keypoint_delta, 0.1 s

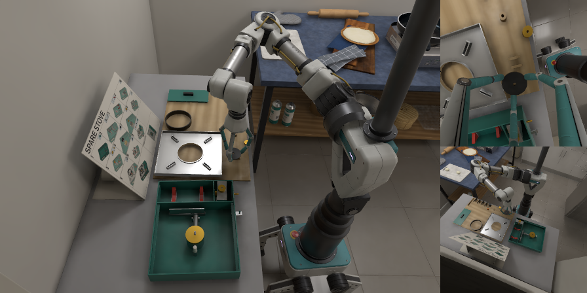R 82 883 753, 0 100 0, 69 0 -72, 52, tips 0 -32 199, 29 17 199, -28 16 199. Base. Camera 963, 3 75 66, 100 -4 0

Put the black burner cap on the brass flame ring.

R480484447511500489488501508t500507499i490494498m509496498 B500500500
